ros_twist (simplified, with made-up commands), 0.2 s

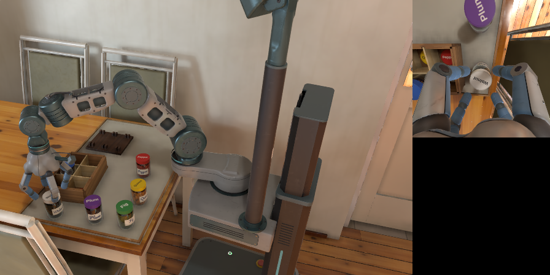R 583 316 118, 0 0 -100, 53 85 0, 71, tips 0 -45 157, 46 0 158, 0 45 157, -46 0 158. Base. Camera -196 1016 951, 28 -79 -55, -93 -36 4

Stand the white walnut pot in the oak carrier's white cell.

twist: {linear: {x: 0.001, y: -0.004, z: -0.089}, angular: {x: 0.00, y: 0.00, z: 0.00}}
gripper: {position: 0.048}
thumb: {thumb_x: 0.000, thumb_y: 0.039, thumb_z: 0.001}
index: {index_x: -0.039, index_y: 0.000, index_z: 0.000}
middle: {middle_x: 0.000, middle_y: -0.035, middle_z: 0.003}
ring: {ring_x: 0.039, ring_y: 0.000, ring_z: 0.000}
cmd_vel: {linear: {x: 0.000, y: 0.000}, angular: {z: 0.00}}
